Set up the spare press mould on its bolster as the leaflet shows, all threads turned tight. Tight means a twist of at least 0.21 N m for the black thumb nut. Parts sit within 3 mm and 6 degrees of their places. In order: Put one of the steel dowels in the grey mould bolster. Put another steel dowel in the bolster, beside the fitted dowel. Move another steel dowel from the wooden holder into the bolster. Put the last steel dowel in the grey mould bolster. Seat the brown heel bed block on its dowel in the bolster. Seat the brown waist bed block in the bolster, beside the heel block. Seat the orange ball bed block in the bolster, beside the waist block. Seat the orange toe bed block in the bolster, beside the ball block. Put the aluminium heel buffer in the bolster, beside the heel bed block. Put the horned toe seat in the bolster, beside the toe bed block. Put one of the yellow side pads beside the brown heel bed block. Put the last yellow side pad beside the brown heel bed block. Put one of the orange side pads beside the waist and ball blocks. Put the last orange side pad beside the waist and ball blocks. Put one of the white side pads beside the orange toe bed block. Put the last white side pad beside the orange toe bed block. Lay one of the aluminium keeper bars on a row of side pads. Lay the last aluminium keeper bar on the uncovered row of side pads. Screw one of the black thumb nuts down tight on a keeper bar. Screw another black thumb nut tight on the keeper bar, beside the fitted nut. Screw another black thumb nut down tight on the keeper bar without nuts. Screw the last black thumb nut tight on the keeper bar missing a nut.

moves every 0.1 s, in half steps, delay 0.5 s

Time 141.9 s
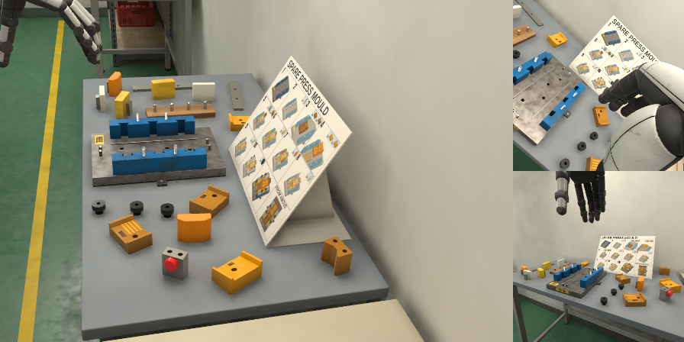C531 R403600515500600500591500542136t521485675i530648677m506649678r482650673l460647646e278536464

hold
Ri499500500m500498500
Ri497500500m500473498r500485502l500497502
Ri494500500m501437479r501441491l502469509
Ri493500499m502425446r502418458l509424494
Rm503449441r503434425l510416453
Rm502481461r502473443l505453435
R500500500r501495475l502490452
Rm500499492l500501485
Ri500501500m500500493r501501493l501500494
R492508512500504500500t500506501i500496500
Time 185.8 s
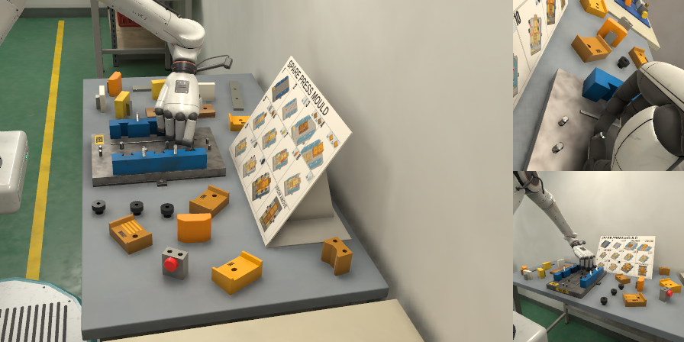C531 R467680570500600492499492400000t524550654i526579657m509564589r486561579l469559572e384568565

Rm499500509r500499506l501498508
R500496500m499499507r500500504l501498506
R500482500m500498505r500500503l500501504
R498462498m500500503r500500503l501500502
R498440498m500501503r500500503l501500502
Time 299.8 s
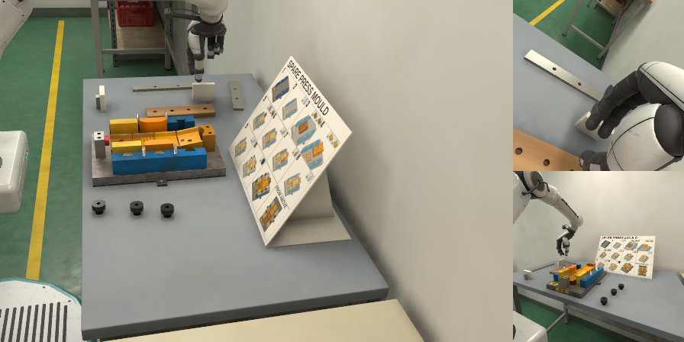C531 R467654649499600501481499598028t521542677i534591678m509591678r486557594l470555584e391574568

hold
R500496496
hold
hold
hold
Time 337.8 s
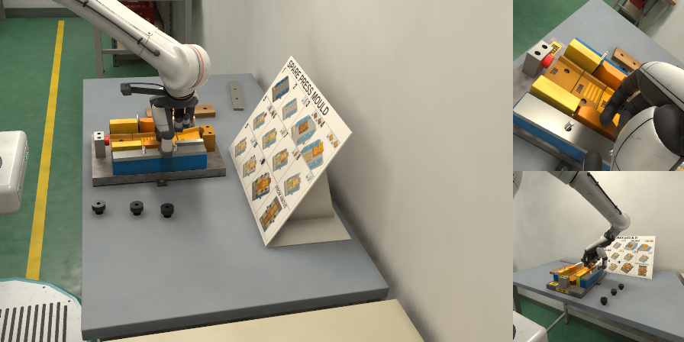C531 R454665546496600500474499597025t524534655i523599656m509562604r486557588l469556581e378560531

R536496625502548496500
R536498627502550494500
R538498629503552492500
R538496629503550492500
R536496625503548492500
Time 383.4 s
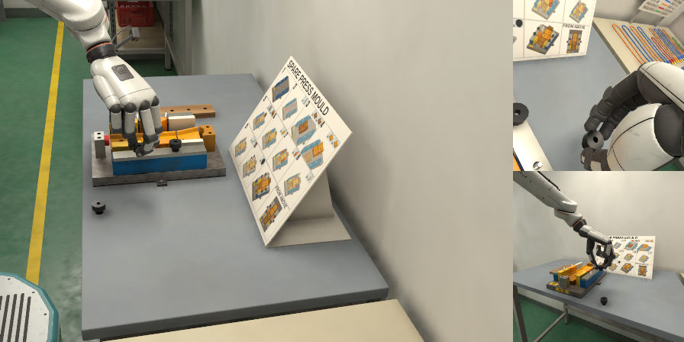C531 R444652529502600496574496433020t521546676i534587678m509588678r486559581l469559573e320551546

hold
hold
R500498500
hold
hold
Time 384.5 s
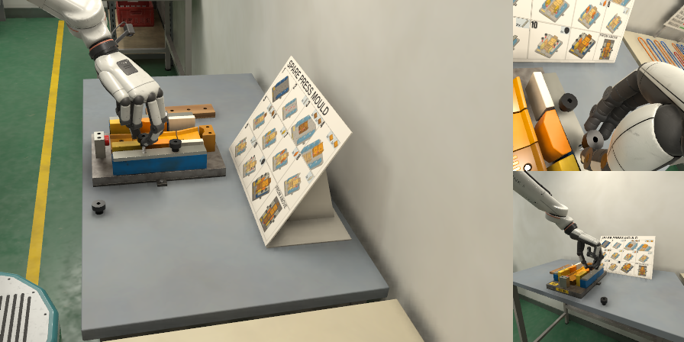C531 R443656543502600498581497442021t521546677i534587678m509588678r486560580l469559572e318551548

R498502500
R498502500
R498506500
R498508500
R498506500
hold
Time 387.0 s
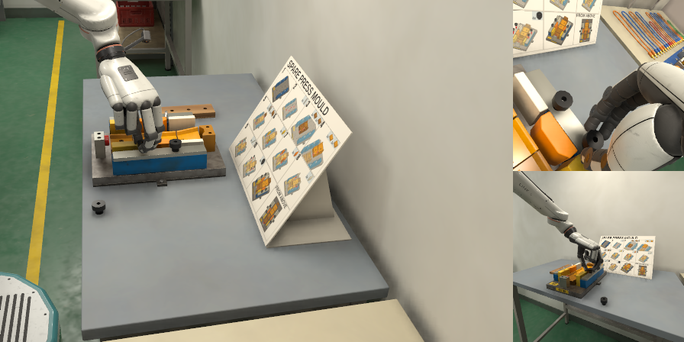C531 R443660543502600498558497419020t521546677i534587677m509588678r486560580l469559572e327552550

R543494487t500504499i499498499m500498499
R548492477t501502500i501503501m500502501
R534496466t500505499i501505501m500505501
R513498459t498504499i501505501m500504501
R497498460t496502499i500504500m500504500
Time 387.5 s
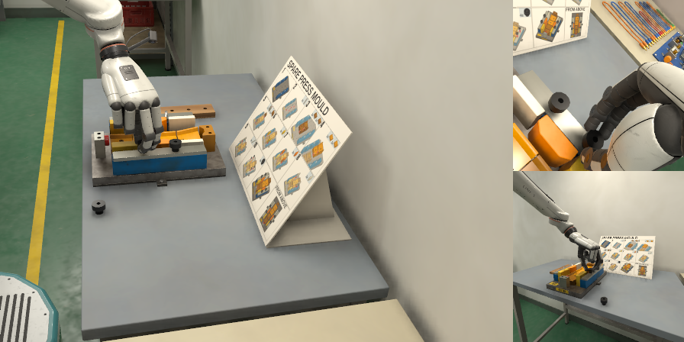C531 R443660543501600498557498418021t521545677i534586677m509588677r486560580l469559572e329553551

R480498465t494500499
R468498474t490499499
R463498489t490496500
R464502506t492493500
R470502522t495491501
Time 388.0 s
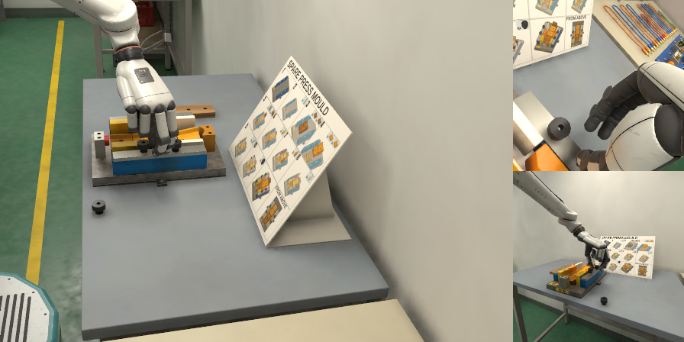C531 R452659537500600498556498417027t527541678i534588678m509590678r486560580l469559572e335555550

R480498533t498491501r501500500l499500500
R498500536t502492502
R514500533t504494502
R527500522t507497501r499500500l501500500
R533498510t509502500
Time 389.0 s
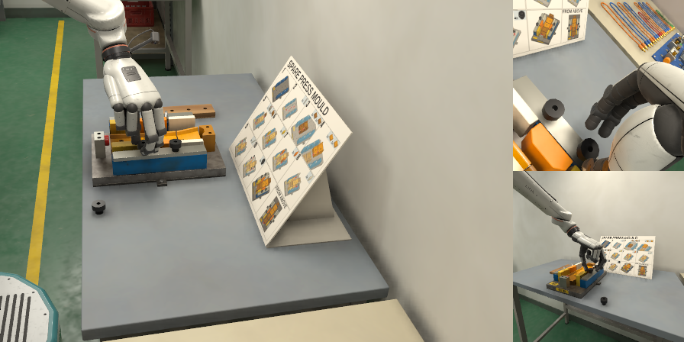C531 R446659540501600497557498418040t516531677i534591678m509592678r486560580l468559572e332554551

R470500474t493505499
R463498489t493500500
R464498506t496497501
R470500522t497494501
R484500531t499493501
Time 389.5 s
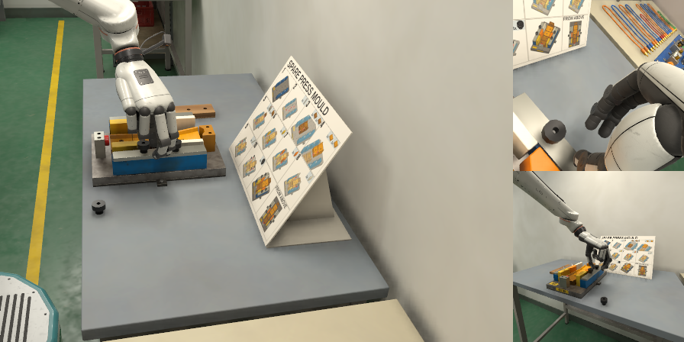C531 R452659535500600498556498417029t529542676i534591678m509592678r486560580l468559572e335555550

R500500536t502490502
R514500535t504490503
R528500526t509492503
R537502513t511498501
R539500493t510504500
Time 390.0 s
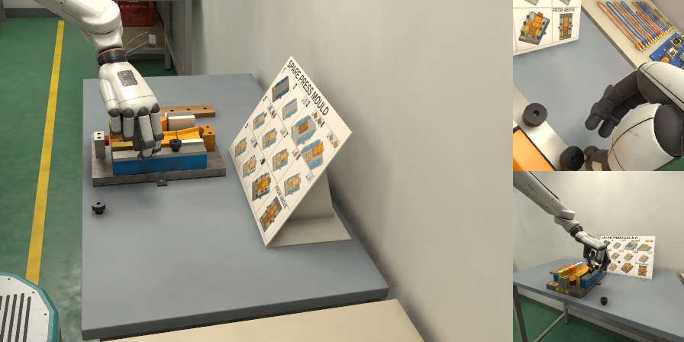C531 R443659534501600498556497417022t518548675i534591678m509592678r486560580l468559572e327552549

R530498476t506508499
R514498467t503510498
R501498462t499511498
R484498465t495510498
R470498474t492506499
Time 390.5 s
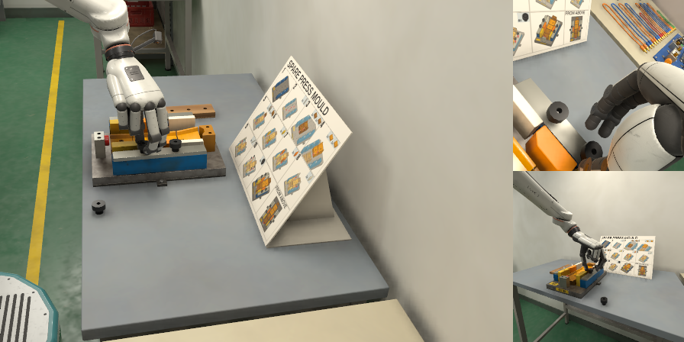C531 R447659541501600497557498418039t520531678i534591678m509592678r486560580l468559572e331554551

R465498490t490501499
R464500506t492497500
R471500520t494493501
R480500531t496490502
R498500536t499489503
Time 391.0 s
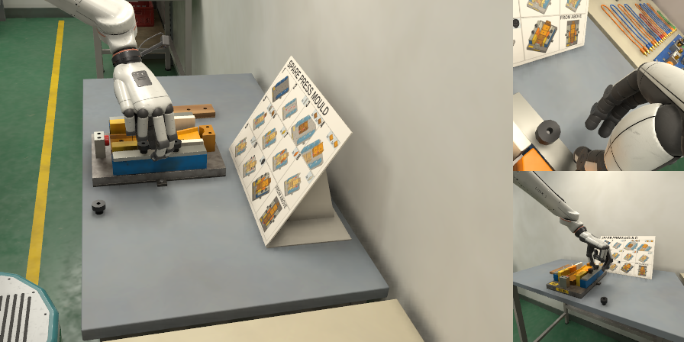C531 R451659534501600498556498417026t530544676i534591678m509592678r486560580l468559572e333554549

R514500535t502488503
R528500526t507490503
R535502512t511496502
R537502492t511503501
R530500476t508508499
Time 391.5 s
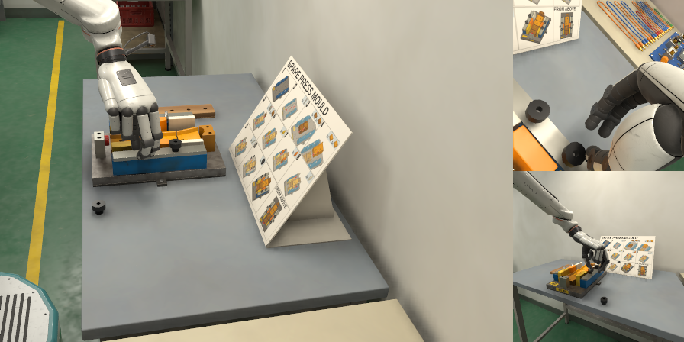C531 R443659535501600498556497417022t516549674i534591678m509592678r486560580l468559572e327552549

R514498465t504511498
R503498462t500513498
R498498474t495512498
Rt492510498
Rt490507498
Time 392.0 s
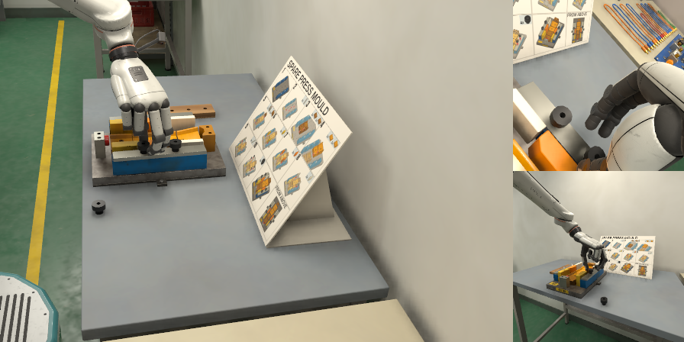C531 R449659540500600498557498418041t521529678i534591678m509592678r486560580l468559572e333554551

Rt488507498
Rt486507498
R491498489t485507498
R477498480t484507498
R465498478t483505498
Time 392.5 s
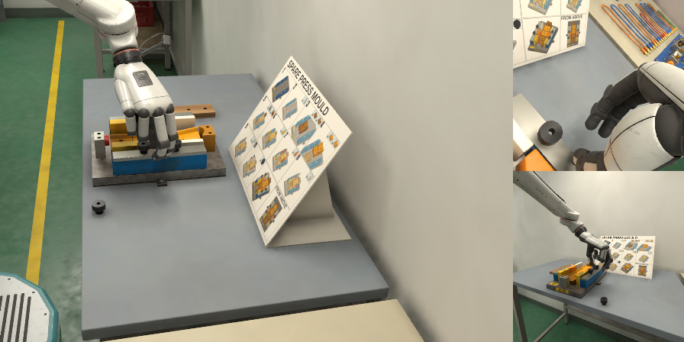C531 R452659535501600498556498417031t531540677i534591678m509592678r486560580l468559572e335555550

R464498494t497496501r500499502l501499502
R469498510t506493502i500501500r500498506l500500504
R476498524t508494502r500499505l500499505
R486498525t505496501r500498509
R495500518t506494501r500499507l501499503
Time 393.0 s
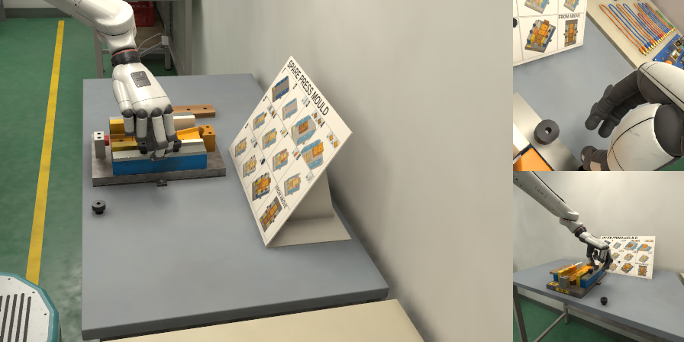C531 R450659533501600498556498417022t518548675i534591678m509592678r486560580l468559572e333554549

Rt507495501r500500503l501500502
Rt508496501r500500501l501500502
Rt508496501l500500502
R506500506t509496501l500499502
R513500521
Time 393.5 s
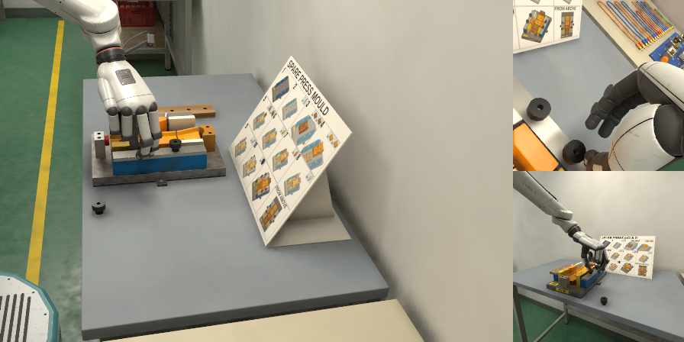C531 R442659536501600497557497418028t516543676i534592678m509592678r486557589l468558578e327552549

R522500528t510496501l501499501
R534500524t513495502l501499501
R541500515t519495502
R544500501t524497502
R540502495500502496500t528502502
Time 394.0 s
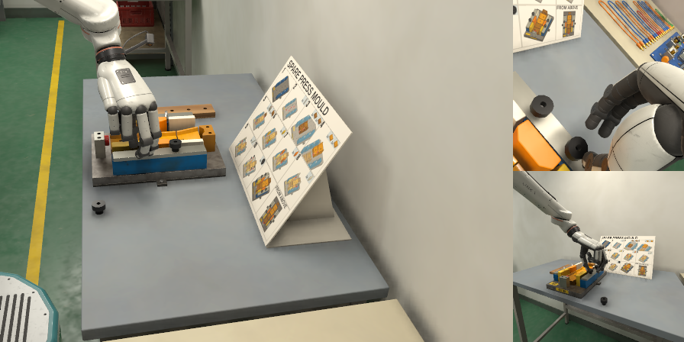C531 R442659536500600497557498418029t517542676i534592678m509592678r486557591l469557581e327552549

Rt532509502
R512516499t527514499
Rt528517498
Rt527520497
R500510506t497507499i499502500m500501500r500500502l500500502
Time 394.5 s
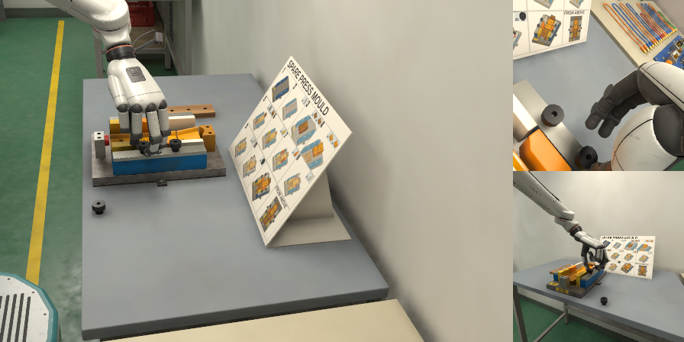C531 R448658538499600498558498419041t505529676i534592678m509592678r486557592l470556582e333554550

R482494523t485497501
R474490530t483495501
R483484519t490496500m500501500
R486484503500492500500t495498500
R474490498502472500500
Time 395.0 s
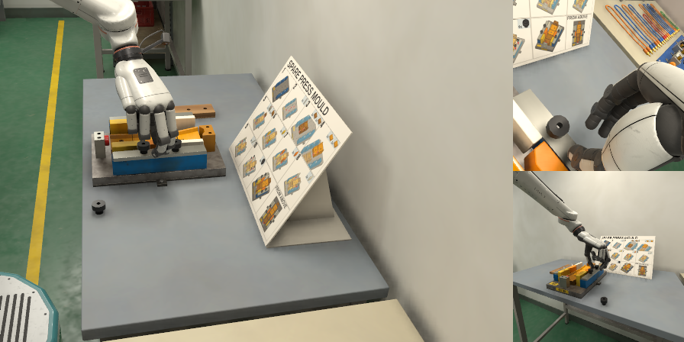C531 R452660538500600498557498418026t541545675i534592678m509592678r486557592l470556582e335555551

R464498498502454500500
R474500496500442500500
R490498497500436500500
R498498498502440500500
R498496496502452500500
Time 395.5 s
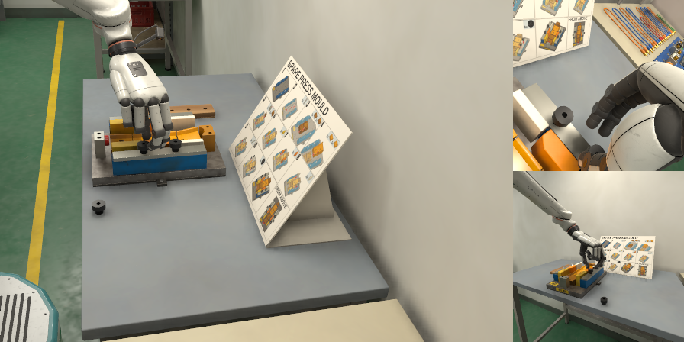C531 R447657543501600497561497421033t522539677i533594678m509594678r486557594l469556584e327552550

R498496496502460498500
R500498496502464498500
R500498496502468498500
R500498496502470498500
R500498496502470500500
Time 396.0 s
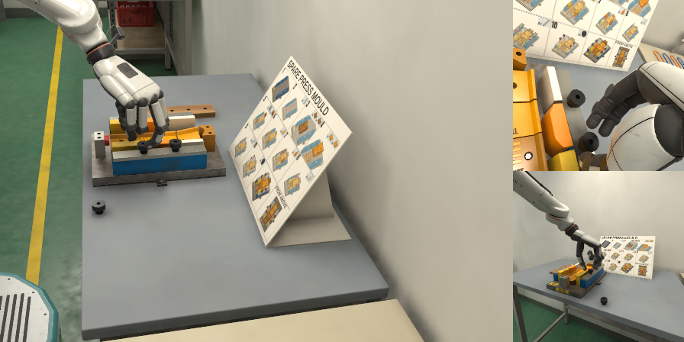C531 R442657543501600498593498464034t521539677i533594678m509594678r486557594l469556584e315550546

R500498496500470500500
R500498498502470500500
R500498498502468500500
R500498498502464498500
R500498498502462500500
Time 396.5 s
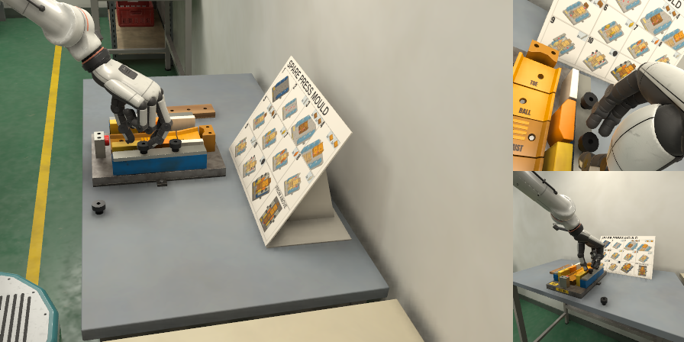C531 R442657542502600499600498496034t521539677i533594678m509594678r486557594l469556584e315550545

R500498498502456500500
R502498498502446500500
R502502498504448500500
R500508498504468500500
R498514498
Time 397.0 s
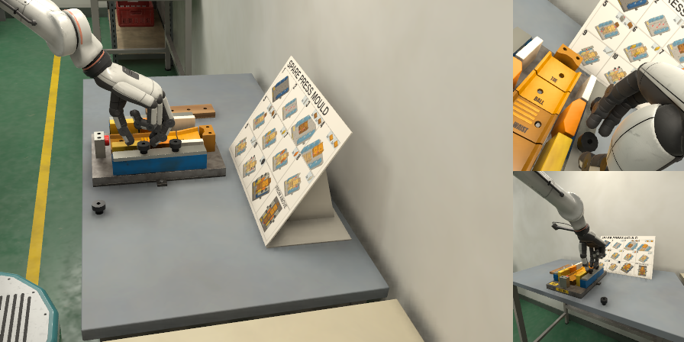C531 R443657542503600500597498525034t521539677i533594678m509594678r486557594l469556584e318551544

R498516500
R500512500
R498506500
hold
hold
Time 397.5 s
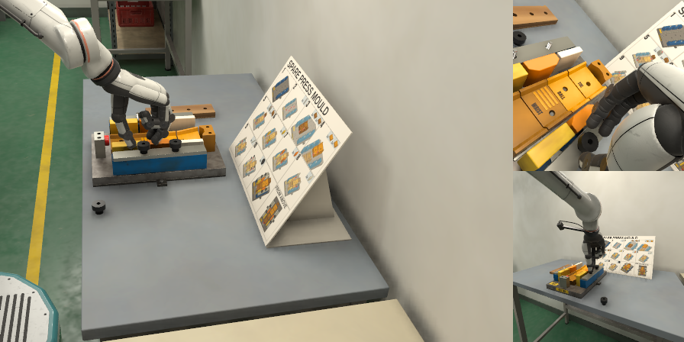C531 R443658542503600502578496562034t521539677i533594678m509594678r486557594l469556584e328553540

hold
Rt500504500i500498500m500497500
Rt500505500i500497500m500496500
Rt500505500i500497500m500496500
Rt500504500i500496500m500495500
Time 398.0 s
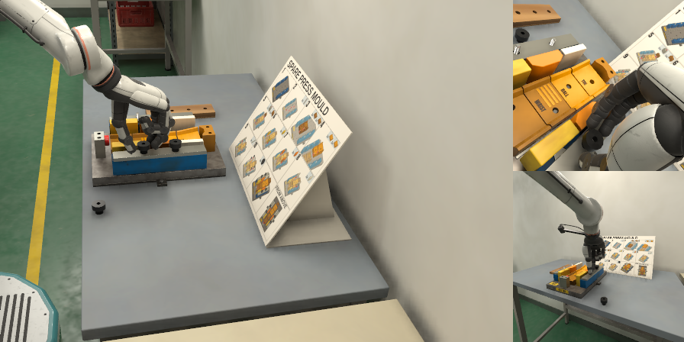C531 R443660542503600502579496562034t521539677i533594678m509594678r486557594l469556584e329553540

Rt500504500m500495500
Rt500499500i500496500m500501500
Rt500509497i500497499m500496498r500500499
Rt502523492i499491497m499489495r500501496l501500497
Rt503534488i498485495m499483493r500500496l501501496
Rt503531489m499485494r500500496
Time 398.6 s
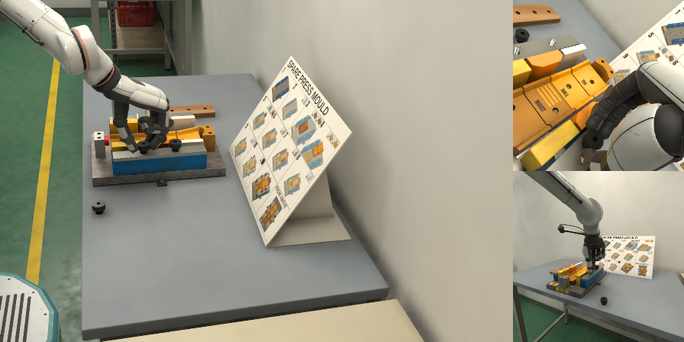C531 R443660542503600502579496562024t522544677i534589678m509589678r486557594l469556584e329553540

R500498500498508500500m499485494r500500496l501501496
R500498500498532500500t504531488m499484493r499500496
R498498500500552500500t504533487i497485495r499501496l500501497
R498498500500552500500t505534487m500483493r500501496l500501497
R498498500498544500500t507535486i497485495m500482492r500501496l500501497
R500498500496538500500t509534487r500501497l500501497
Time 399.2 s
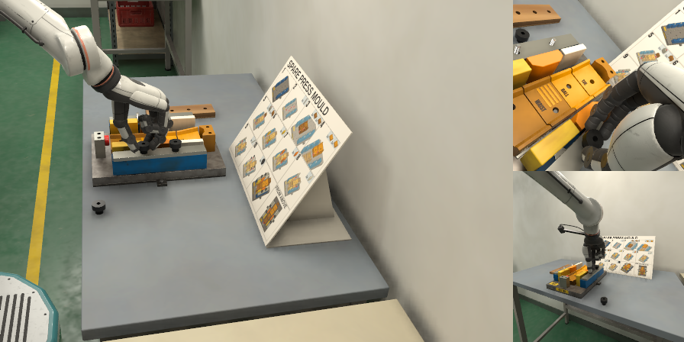C531 R443660542503600502579496561019t521547676i534588677m509588677r486557589l470557580e329553540

R500498500496534498500t510527490i497488496m499484493r499501497l500501497
R500498498498530498500t511525492i496490497m499486494r499502498
R500498498500530500500t513529489i496489496m500484493
R500498498498530500500t513532487i496487495m500482492r500502499
R500498498498528500500t514534486i496486494
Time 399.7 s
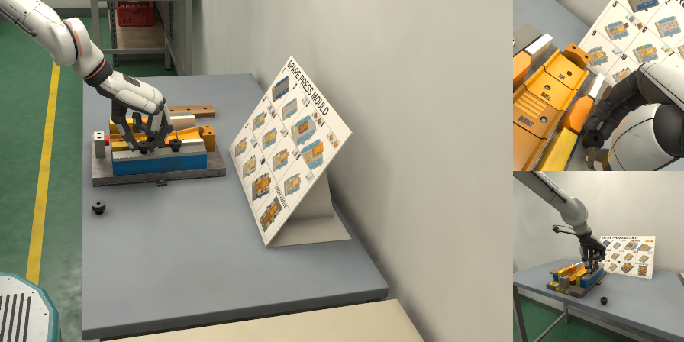C531 R443660543502600501597498524017t516549675i535586677m509588678r486558582l469559575e321551543

R500498498500530500500
R500498496500530500500m499481492
R500498496500530500500t515534486m499481491
R500498496498530502500
R500498494498522502500t517534486
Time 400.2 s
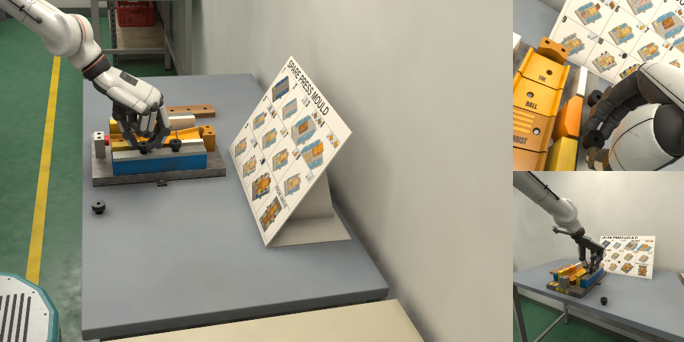C531 R442661543503600500600497494016t516549675i534586677m509588678r486561579l469559572e316550546

hold
R498496494
R498496494500504500500t518535486
hold
hold
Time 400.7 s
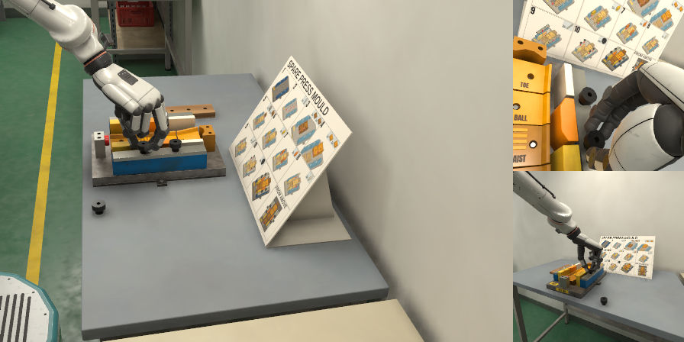C531 R443661543502600499595497470017t515549675i534585676m508588678r486561579l469559572e317550546

Rt515528489i497489496m499484493
Rt506511497i499496499m500494498
Rt499500500i500501500m500501500
Rt500499500
R498498494t500499500i500502500m500502500
Rt500499500i500501500m500502500
Rt500498500i500502500m500503500
Rt500498499i499502499m500501499
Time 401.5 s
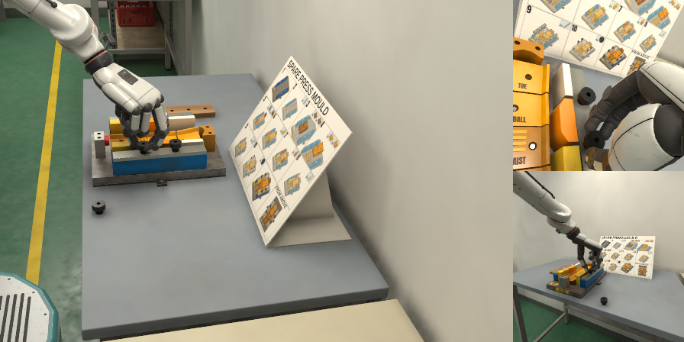C531 R443661543502600498595497470018t516548676i535586677m508589678r486561579l469559572e317550546

Rt500499499m500500499
Rm500499500
Rt502498501i500500501m500500501r500499502l501498503
Rt503498501r500499505l500498505
Rt504498501i500500501m501501500r500496507l501496505
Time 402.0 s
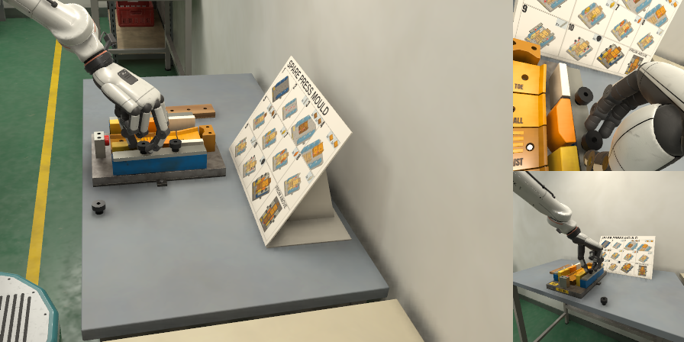C531 R443660542502600498595497469026t516544676i535590677m508592678r486561579l469559572e317550546

Ri500501501r500498508l501498507
Rl501500505
R498498498t501497500i500503500m500503500r500501505l500501504
R495482492500504500500i500503500r500500503l501500503
R487468479500510500500r500500503
R470472444500528500500
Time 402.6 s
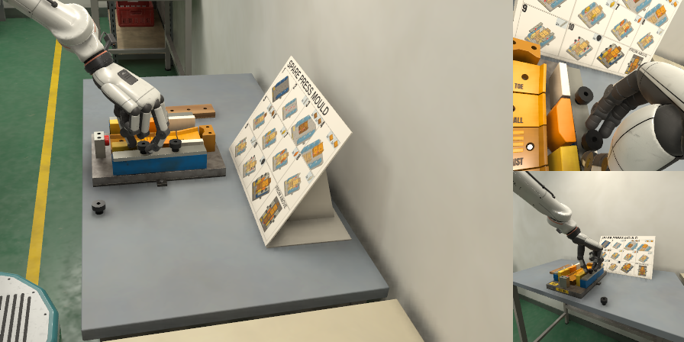C531 R443660542502600498595497468029t519542676i534591677m509592678r486558585l469556577e317550546

R450488406500546500500l500500501
R438502386500556500500
R436510379498560500500
R445540398498552502500
R457572421498540502500
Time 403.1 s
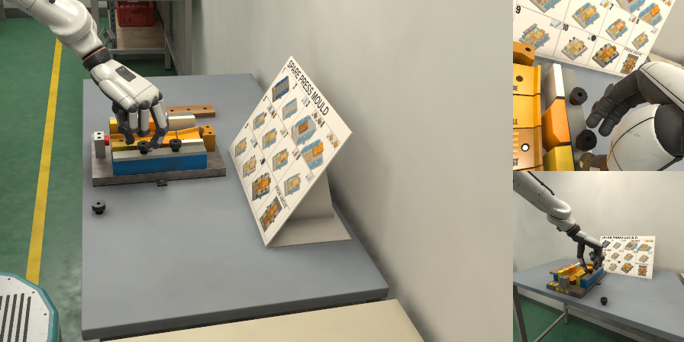C531 R442657540502600498594497465035t521539676i534594678m509595678r486558593l470556584e314550546

R473582456496524504500
R489564485496508502500
R496538498
hold
hold
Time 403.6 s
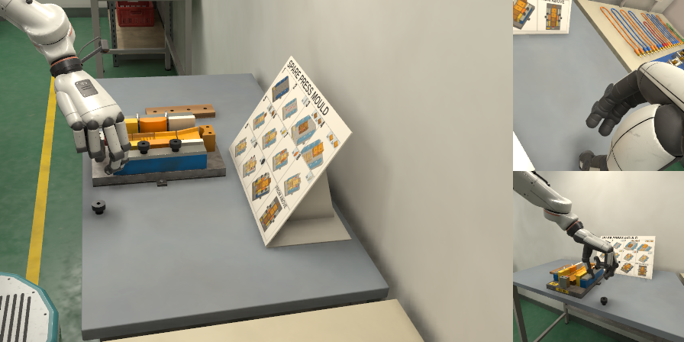C531 R426662510502600499564498423035t521538676i534595678m509595678r486558594l470556585e311550545

hold
R502512498
R504524496
R502528498
R500524500500500500500
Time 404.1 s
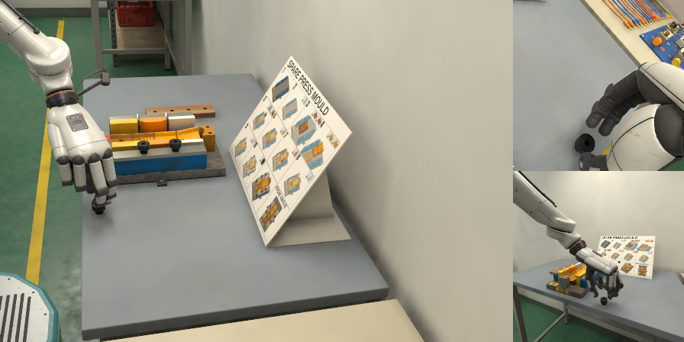C531 R423673506501600497559497419035t521538676i534595678m509595678r486558594l470556585e316550545

R498514500
hold
hold
hold
Rt500502500i500498500m500498500
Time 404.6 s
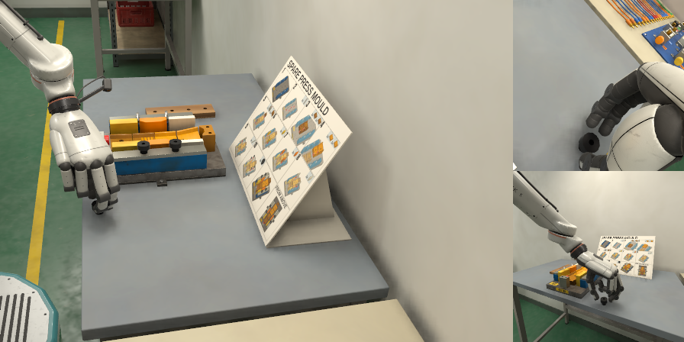C531 R424678506501600497559497419035t521538676i534595678m509595678r486558594l470556585e321551544

Rt500504500i500496500m500495500
Ri500495500
Rt500503500i500495500m500495500
Rt500503500i500495500m500495500
Rt500503500i500495500m500495500
Rt500498500i499500500m500495500
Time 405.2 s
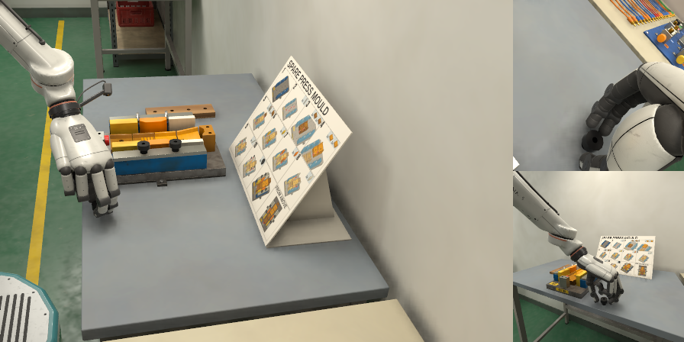C531 R424679506501600497559497419033t521540676i534593678m509594678r486558594l470556585e321551544

Rt500502499i499499499m500499499
Rt501509498i499496499m500498498r500500497l500500497
Rt501512497m500498498r500500496l501501496
R500496500t501508498r500500496
R500478500t501508498i499495498m500496499r500500496l501501496
